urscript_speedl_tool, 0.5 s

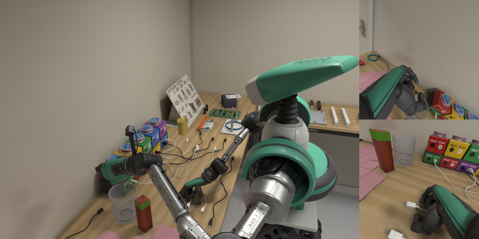R 12 896 976, -18 90 -40, -92 -1 39, 18, tips 17 23 107, 17 68 108, 6 43 74, -10 40 66, -22 39 60. L -246 538 794, -20 46 86, 93 -17 31, 15, tips 18 -26 107, 17 -68 107, 6 -43 74, -10 -40 67, -21 -39 60. Base. Camera 895, -2 43 90, 100 4 0

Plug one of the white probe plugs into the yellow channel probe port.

speedl(in_tool([-0.006, 0.001, -0.019, 0.00, 0.01, -0.02]), a=5) # right
rq_move(213) # right
set_thumb([0.000, 0.008, 0.000]) # right
set_index([0.002, -0.003, 0.000]) # right
set_middle([0.000, 0.000, 0.000]) # right
set_ring([0.000, 0.000, 0.000]) # right
set_little([0.000, 0.000, 0.000]) # right
speedl(in_tool([0.000, 0.000, 0.000, 0.00, 0.00, 0.00]), a=5) # left
rq_move(215) # left
set_thumb([0.000, 0.000, 0.000]) # left
set_index([0.000, 0.000, 0.000]) # left
set_middle([0.000, 0.000, 0.000]) # left
set_ring([0.000, 0.000, 0.000]) # left
set_little([0.000, 0.000, 0.000]) # left
set_base([0.000, 0.000, 0.000])
